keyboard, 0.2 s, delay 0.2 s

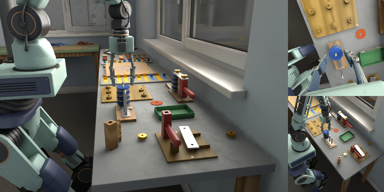R -93 264 969, 0 100 0, 99 0 16, 64. Base. Camera 384, 0 33 95, 100 1 0

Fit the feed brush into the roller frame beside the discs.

> a1 r8 s42 e6 x28
